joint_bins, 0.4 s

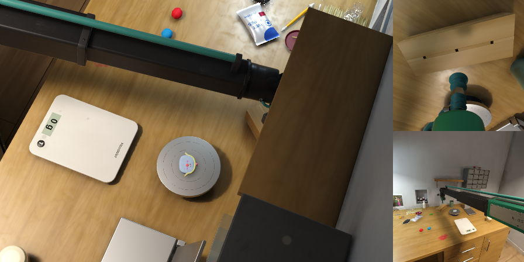R joints 34 83 273 297 0 -83 -37, 916 -582 104, 0 0 -100, 5 -100 0, 40. Torso joints 669. Camera 427 -1039 1468, 21 35 -91, 91 -40 6

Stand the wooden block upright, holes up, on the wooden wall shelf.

128 121 130 130 128 135 128 0 128
